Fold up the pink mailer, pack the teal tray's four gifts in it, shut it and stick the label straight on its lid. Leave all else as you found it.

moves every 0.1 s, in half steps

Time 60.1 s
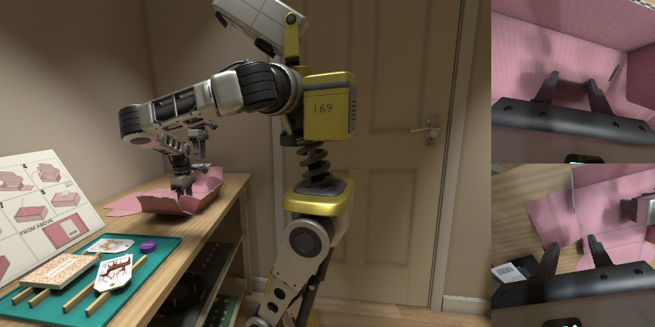C512 R448544514498600495476495403050e515475540 L440582467500600500478500402050e435500400

R470516502506428502540e477504480
R463516502508416503540
R463516502507414504540
R463516502505412504540
R463518502506412502524
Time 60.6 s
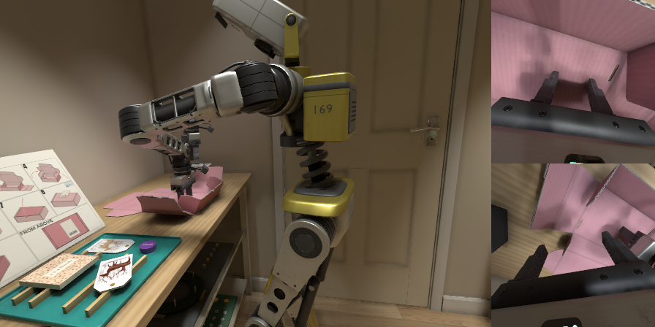C512 R440547514497600499550501413095e509479534 L440582467500600500478500402050e435501400

R457524502508412503500e476518473
R451532502507414504500e471522467
R445548500505426504500e464532456
R445566500503440503500
R463574502504464501500
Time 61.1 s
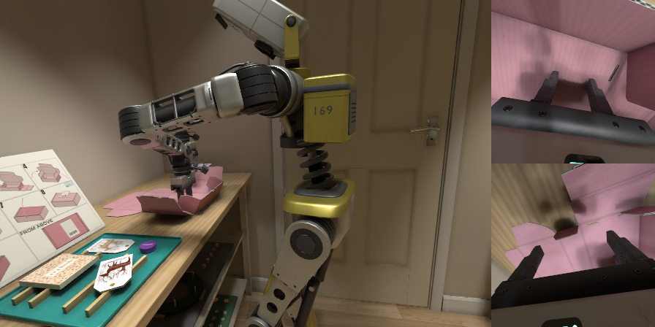C512 R427558514494600501595506469110e500488523 L440582467500600500478500402050e435501400

R487580502502488501500
R497582503
R499576502
R502548501
R507516498
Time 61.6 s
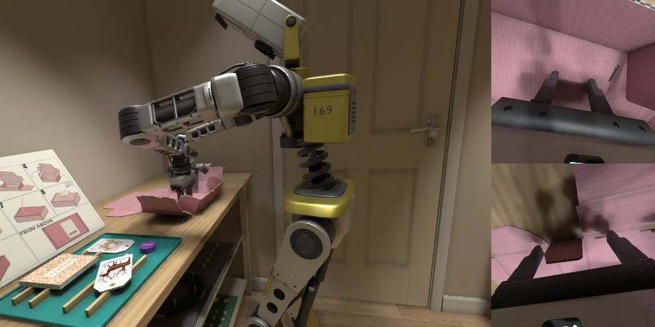C512 R426576514494600502596507475110e498499517 L440582467500600500478500402050e435501400

R511498498
R511494498
R510490497e511482518
R511488498e509478518
R515484494498500493500
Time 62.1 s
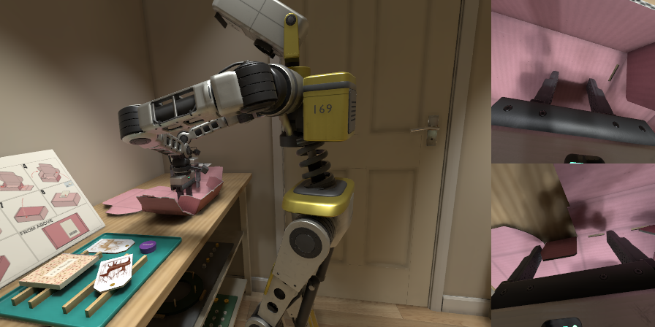C512 R429573513492600502596508475110e500495522 L440582467500600500478500402050e435500400

R521480494496500488500
R529476489495500484500
R538476488493500477500
R544480488493500472500
R547484486493500472500
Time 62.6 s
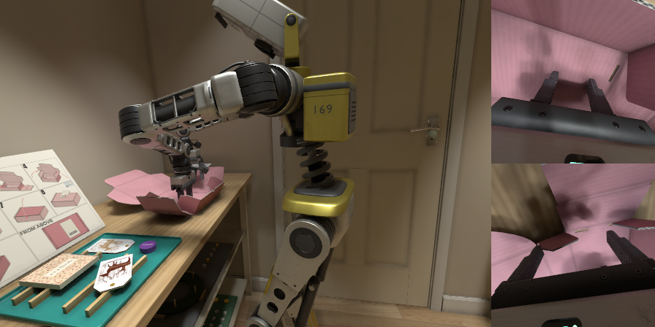C512 R436565511505600499596494474110e501491524 L440582467500600500478500403050e435501400

R549492487493500477500
R548502489495498484500
R548512489496500488500
R546518490498500489500
R535522495498496489500e509500510
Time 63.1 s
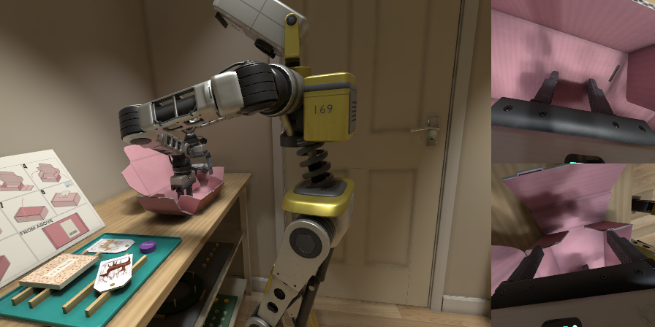C512 R447561508513599497596486475110e506488531 L440582467500600500478500403050e435501400

R525524500497494490500
R516530501498496499500
R511536499502498507500
R506534496501502503500
R503530492499506496500
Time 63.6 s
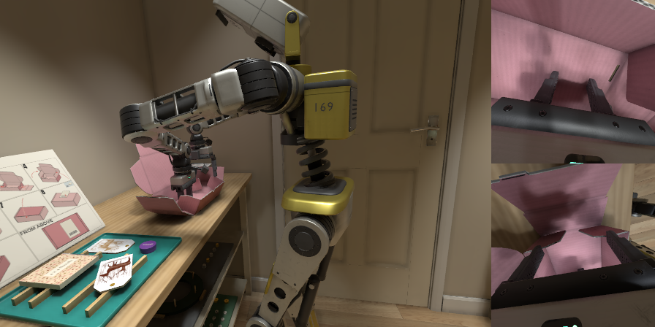C512 R450563508506600499597494476109e509487535 L440582467500600500478500403050e435500401

R502528494497504490500
hold
hold
L496486494499502497506
L495438496499504497500
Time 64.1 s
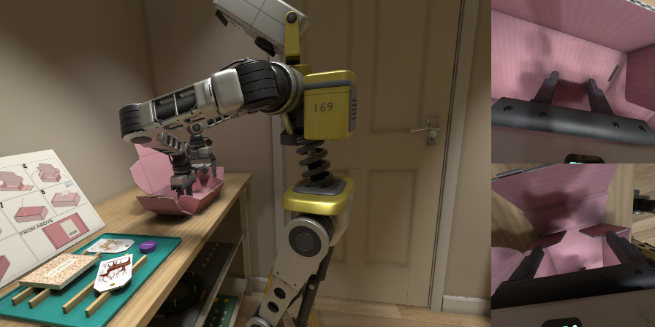C512 R450563507506600499596494474109e509487535 L440581467500600500477500403050e435500400

L493398502502506501500
L492394497500506500500
R510528497 L488410479498504499500
L483430458
L473454431496502501500e494464432
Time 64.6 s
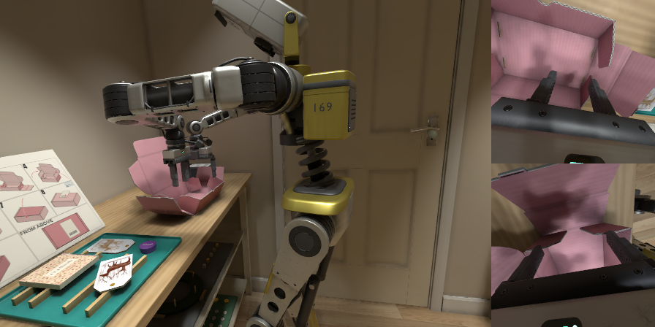C512 R449563507505600499596495474109e509486535 L438555461500600499473499404056e432487391

L465472410e498474419
L464482401494500500500e506484409
L465486399494500500500e512488409
L465490397493500502500e518492409
Re491518490 L465496397491500501500e522494417
